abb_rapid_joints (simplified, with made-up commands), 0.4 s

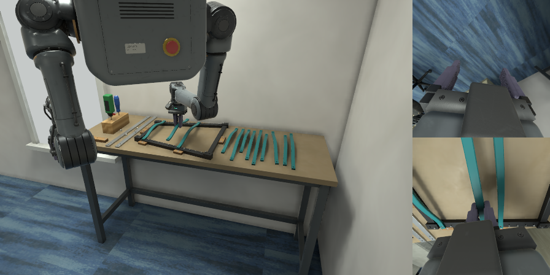R joints 12 0 -5 82 15 -94 29, 499 -231 87, 0 0 -100, -62 -79 0, 16. L joints -29 -4 9 128 4 -99 -14, 259 294 133, 0 0 -100, 0 -100 0, 94. Torso joints 584. Base. Camera -804 135 641, 84 -34 -42, -38 -93 0
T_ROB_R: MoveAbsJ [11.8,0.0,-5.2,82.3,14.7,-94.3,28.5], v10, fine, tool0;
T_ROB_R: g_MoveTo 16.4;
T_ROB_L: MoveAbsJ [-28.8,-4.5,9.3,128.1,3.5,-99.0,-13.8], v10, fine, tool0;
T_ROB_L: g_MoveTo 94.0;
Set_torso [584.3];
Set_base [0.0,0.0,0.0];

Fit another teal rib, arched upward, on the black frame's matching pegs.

T_ROB_R: MoveAbsJ [22.2,-4.7,-11.2,67.6,16.3,-90.2,33.9], v300, fine, tool0;
T_ROB_R: g_MoveTo 0.5;
T_ROB_L: MoveAbsJ [-28.8,-4.6,9.3,128.1,3.5,-99.0,-13.9], v10, fine, tool0;
